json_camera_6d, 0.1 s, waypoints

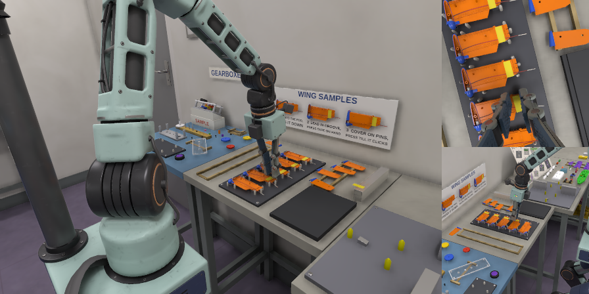R 149 65 817, 20 86 47, 66 24 -71, 17. Base. Camera 423, -7 -92 -38
{"arm": {"position": [0.149, 0.065, 0.817], "rotation": [0.720, -0.458, 0.521, 0.664, 0.236, -0.710], "gripper": 0.017}, "base": [0.000, 0.000, 0.000]}

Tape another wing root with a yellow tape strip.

{"arm": {"position": [0.143, 0.071, 0.816], "rotation": [0.741, -0.337, 0.581, 0.664, 0.237, -0.709], "gripper": 0.000}, "base": [0.000, 0.000, 0.000]}
